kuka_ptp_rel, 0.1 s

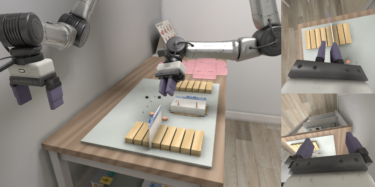R joints 35 15 -25 76 26 -103 20, 580 -222 1005, 0 0 -100, 0 -100 0, 94. L joints 5 23 -77 114 -36 -81 60, 278 32 928, 73 -2 -68, -26 -93 -25, 18. Torso joints 641. Base. Camera 949 199 1224, -85 -34 -40, -34 94 -6

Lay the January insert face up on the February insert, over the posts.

R: PTP_REL {A1 0.05, A2 -0.03, A3 -0.01, A4 -0.06, A5 -0.01, A6 0.02, A7 -0.01}
L: PTP_REL {A1 0.74, A2 -1.10, A3 1.35, A4 -0.33, A5 3.21, A6 -0.55, A7 1.39}
